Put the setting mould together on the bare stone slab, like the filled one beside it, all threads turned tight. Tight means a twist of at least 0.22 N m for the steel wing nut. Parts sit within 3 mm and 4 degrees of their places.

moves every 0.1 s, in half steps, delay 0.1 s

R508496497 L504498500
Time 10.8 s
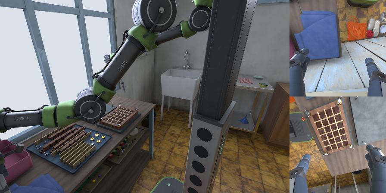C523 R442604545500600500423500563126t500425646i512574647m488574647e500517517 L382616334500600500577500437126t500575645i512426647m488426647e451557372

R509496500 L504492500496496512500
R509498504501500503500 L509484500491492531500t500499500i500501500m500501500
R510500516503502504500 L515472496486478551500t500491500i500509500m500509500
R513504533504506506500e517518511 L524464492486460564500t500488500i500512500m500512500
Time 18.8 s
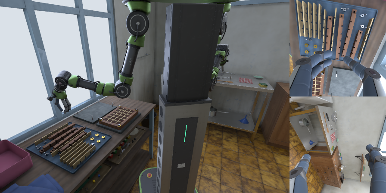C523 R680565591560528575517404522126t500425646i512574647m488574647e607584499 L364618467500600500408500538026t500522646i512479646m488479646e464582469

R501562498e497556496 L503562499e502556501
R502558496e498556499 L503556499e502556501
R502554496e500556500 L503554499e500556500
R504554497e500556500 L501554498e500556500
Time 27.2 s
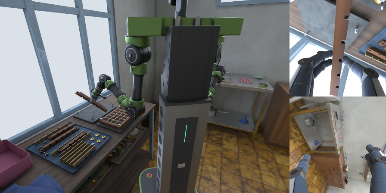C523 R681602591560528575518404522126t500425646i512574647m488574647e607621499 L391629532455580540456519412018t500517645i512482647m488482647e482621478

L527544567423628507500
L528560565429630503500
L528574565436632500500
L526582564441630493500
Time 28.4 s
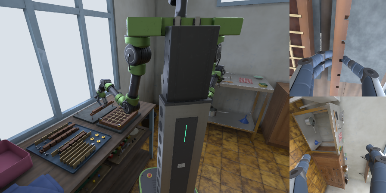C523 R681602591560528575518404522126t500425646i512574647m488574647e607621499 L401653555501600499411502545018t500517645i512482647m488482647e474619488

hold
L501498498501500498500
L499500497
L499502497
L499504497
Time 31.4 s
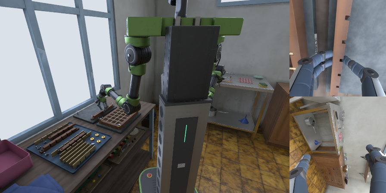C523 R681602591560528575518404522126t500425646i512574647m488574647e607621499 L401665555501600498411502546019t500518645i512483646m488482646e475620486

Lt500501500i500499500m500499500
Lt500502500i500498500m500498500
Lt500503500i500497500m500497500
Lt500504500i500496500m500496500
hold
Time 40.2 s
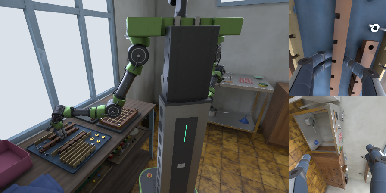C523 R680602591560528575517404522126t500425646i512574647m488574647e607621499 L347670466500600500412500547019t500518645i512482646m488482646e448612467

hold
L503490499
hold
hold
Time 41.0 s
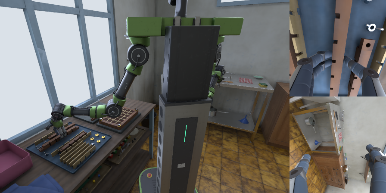C523 R680602591560528575517404522126t500425646i512574647m488574647e607621499 L348666466500600500414500550019t500518645i512482646m488482646e449613467

L542416536494568522500
L548412544492580525500
L545424544489580526500
L541438543489576523500
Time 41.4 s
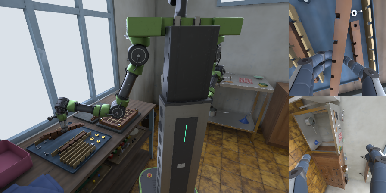C523 R681602591560528575517404522126t500425646i512574647m488574647e607621499 L354654473487599498441494580019t500518645i512482646m488482646e456616468

L538446541487572522500
L536460540485572522500
L536474540480572522500
L536484540480572522500
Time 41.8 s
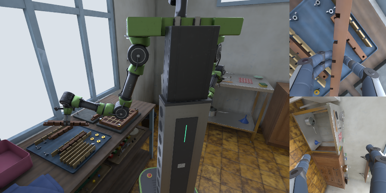C523 R680602591560528575517404522126t500425646i512574647m488574647e607621499 L360646480473596497479497598019t500518645i512482646m488482646e461618469

L533488541479570521500
L533492541478570523500
L531496542475570523500
L531498542475568523500
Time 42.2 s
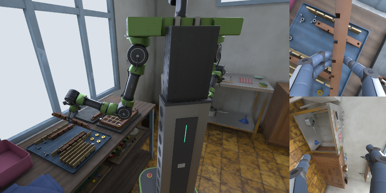C523 R681602591560528575517404522126t500425646i512574647m488574647e607621499 L365645487459591498519511598019t500518645i512482646m488482646e466619471

L529500541473568523500
L527498540473566523500
L527500540472566524500
L524498541472566524500
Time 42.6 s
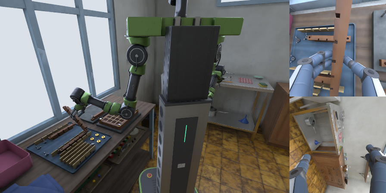C523 R681602591560528575517404522126t500425646i512574647m488574647e607621499 L369645494447585502551530580019t500518645i512482646m488482646e471620473

L524500543468568524500
L526500555458584526500
L529500568447602530500
L530500579439614533500
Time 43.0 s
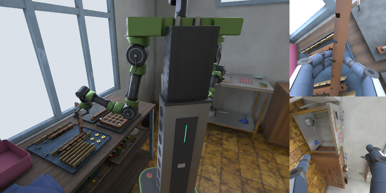C523 R681602591560528575517404522126t500425646i512574647m488574647e607621499 L372645503438577511574554541019t500518645i512482646m488482646e474621474

L527500585436620535500
L520498586433620532500
L516498586430620528500
L509496587428620525500
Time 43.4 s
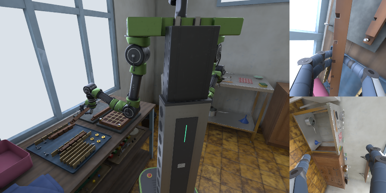C523 R681602591560528575518404522126t500425646i512574647m488574647e607621499 L376645518436572526564569466019t500518645i512482646m488482646e475621477

L505498589425622521500
L498498590423624516500
L494496589425622512500
L492496576434606508500
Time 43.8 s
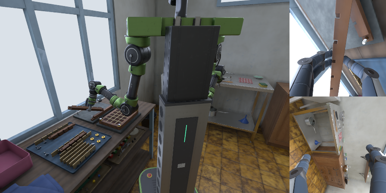C523 R681602591560528575517404522126t500425646i512574647m488574647e607621499 L376645534451580534512545412019t500518645i512482646m488482646e470619484

L491496560446588505500
L490496551454574502500
L490496547460570500500
L489496546462568499500
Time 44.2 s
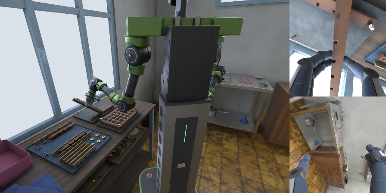C523 R681602591560528575517404522126t500425646i512574647m488574647e607621499 L374645544465589529467518407019t500518645i512482646m488482646e464616491

L486496547465568498500
L486498547467570499500
L483496548467570499500
L482496547470572498500
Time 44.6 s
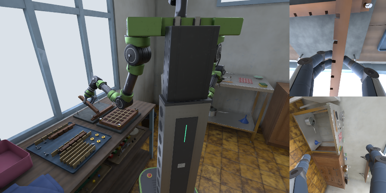C523 R681602591560528575517404522126t500425646i512574647m488574647e607621499 L372645552477595522433501426019t500518645i512482646m488482646e460613497

L482496547471572495500
L481498548472572493500
L479498548474572494500
L479502548475572492500t500489496i500511496m500511496
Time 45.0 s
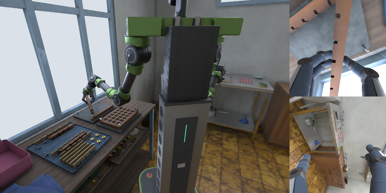C523 R681602591560528575517404522126t500425646i512574647m488574647e607621499 L369646560488598513409494460019t500518645i512482646m488482646e455609503

L477506547478572489500
L476510548479572488500
L474514548481572488500
L470524552487580491500
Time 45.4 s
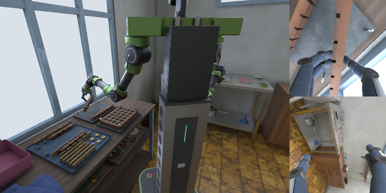C523 R681602591560528575517404522126t500425646i512574647m488574647e607621499 L365648568499600503400499501019t500518645i512482646m488482646e447603509

L469534554492584494500
L473534545497570496500
L482524531500548500500
L490512515502526501500
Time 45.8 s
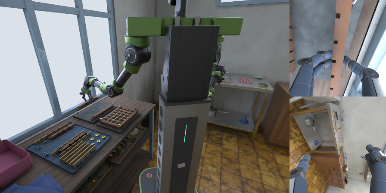C523 R680602591560528575517404522126t500425646i512574647m488574647e607621499 L360653576502600498409503541019t500518645i512482646m488482646e441597513

hold
hold
hold
hold
hold
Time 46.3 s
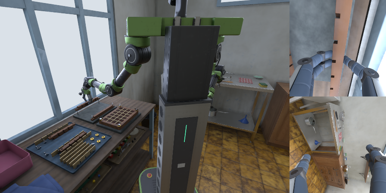C523 R680602591560528575517404522126t500425646i512574647m488574647e607621499 L360654576502600499411502546019t500518645i512482646m488482646e440597513

L502498496499502502500
L502500496
L502504496
L501506498
L501506498
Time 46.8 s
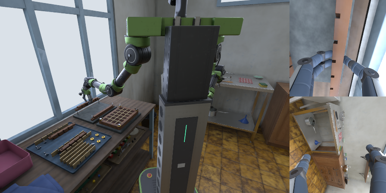C523 R681602591560528575517404522126t500425646i512574647m488574647e607621499 L360655576501600498411502546019t500518645i512482646m488482646e441597513

hold
L501500498
hold
hold
hold
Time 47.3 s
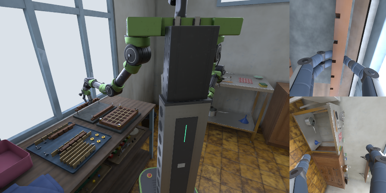C523 R680602591560528575517404522126t500425646i512574647m488574647e607621499 L360656576501600499411502546019t500518645i512482646m488482646e441597513

L501508498
L503516499502500501500
L503518499
L501514498
L501508498
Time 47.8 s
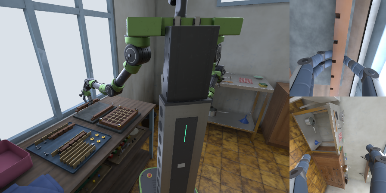C523 R680602591560528575517404522126t500425646i512574647m488574647e607621499 L360659576501600499411501546019t500518645i512482646m488482646e441597513

L502506496
hold
hold
L501500498
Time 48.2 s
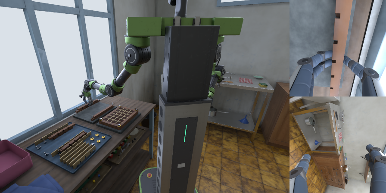C523 R681602591560528575517404522126t500425646i512574647m488574647e607621499 L360660576501600499411501546019t500518645i512482646m488482646e441597513

hold
hold
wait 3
L503494499
hold
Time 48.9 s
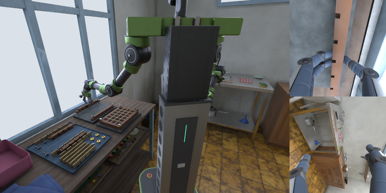C523 R680602591560528575517404522126t500425646i512574647m488574647e607621499 L359660576501600499411501546019t500518645i512482646m488482646e441597513

hold
hold
L501508498
L501520498
